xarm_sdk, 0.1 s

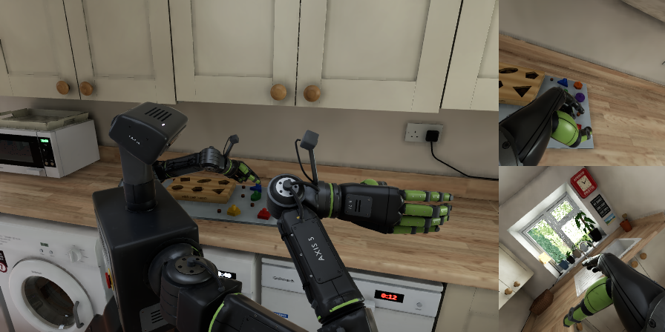R 403 -377 420, 99 1 -14, 3 -99 14, 96, tips 15 -12 123, 21 106 124, 4 106 125, -13 107 122, -28 104 102. L 501 278 186, 67 -43 -60, -47 -88 10, 17, tips 15 -25 124, 15 -70 126, 6 -43 74, -10 -40 66, -21 -39 59. Base. Camera -110 -678 665, 48 80 -35, 86 -52 0
right.set_servo_cartesian([403.2, -376.6, 419.9, 135.1, -78.9, 45.8])
right.set_gripper_position(850)
right.move_thumb(14.9, -11.9, 123.1)
right.move_index(21.1, 105.6, 124.2)
right.move_middle(3.9, 106.2, 125.3)
right.move_ring(-12.6, 106.7, 121.6)
right.move_little(-28.1, 104.4, 102.2)
left.set_servo_cartesian([500.7, 278.2, 186.1, 170.3, -52.5, -20.6])
left.set_gripper_position(147)
left.move_thumb(15.1, -24.9, 124.0)
left.move_index(14.9, -69.5, 125.9)
left.move_middle(6.0, -43.5, 74.0)
left.move_ring(-9.5, -40.1, 65.8)
left.move_little(-21.2, -38.8, 59.1)
base.move(0.0, 0.0, 0.0)

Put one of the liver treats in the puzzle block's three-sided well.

right.set_servo_cartesian([402.7, -376.6, 420.2, 134.9, -78.9, 46.0])
left.set_servo_cartesian([498.2, 318.0, 147.9, 173.7, -46.9, -17.7])
left.set_gripper_position(148)
left.move_thumb(15.2, -24.1, 124.0)
left.move_index(14.7, -69.1, 125.8)
left.move_middle(6.0, -43.6, 74.1)
left.move_little(-21.0, -38.8, 59.0)
